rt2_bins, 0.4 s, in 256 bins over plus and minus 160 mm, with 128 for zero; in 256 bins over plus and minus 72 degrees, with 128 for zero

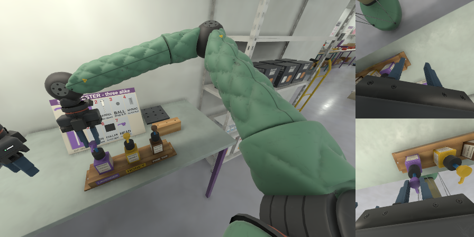R 569 118 203, -18 0 -98, 0 -100 0, 26. L 519 284 212, 0 0 -100, 61 79 0, 51. Base. Camera 141 -34 540, 73 -36 -58, -44 -90 1

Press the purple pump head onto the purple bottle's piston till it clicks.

0 128 128 127 128 128 128 214 128 128 128 128 128 128 138 128 128 128
